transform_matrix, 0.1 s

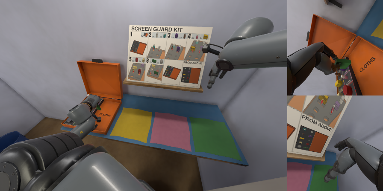R 629 5 377, 0 0 -100, 100 0 0, 96, tips 17 -13 122, 29 106 123, 6 107 125, -18 107 121. L 292 572 147, 11 57 -81, -88 -33 -35, 1, tips 18 -33 123, 24 -57 125, 6 -45 63, -14 -43 57. Base. Head 35 42. Camera 119 48 629, 61 43 -67, 57 -82 0
right matrix: 0.000 1.000 0.000 0.629 1.000 0.000 0.000 0.005 0.000 0.000 -1.000 0.377; gripper: 0.096; thumb: 0.017 -0.013 0.122; index: 0.029 0.106 0.123; middle: 0.006 0.107 0.125; ring: -0.018 0.107 0.121
left matrix: 0.462 -0.880 0.109 0.292 -0.755 -0.326 0.569 0.572 -0.466 -0.345 -0.815 0.147; gripper: 0.001; thumb: 0.018 -0.033 0.123; index: 0.024 -0.057 0.125; middle: 0.006 -0.045 0.063; ring: -0.014 -0.043 0.057
base: 0.000 0.000 0.000
head: 0.610 0.733

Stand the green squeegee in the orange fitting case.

right matrix: 0.000 1.000 0.001 0.629 1.000 0.000 0.000 0.004 0.000 0.001 -1.000 0.377
left matrix: 0.449 -0.891 0.066 0.262 -0.714 -0.314 0.626 0.587 -0.537 -0.328 -0.777 0.142; gripper: 0.000; thumb: 0.020 -0.043 0.121; index: 0.023 -0.047 0.122; ring: -0.013 -0.043 0.057
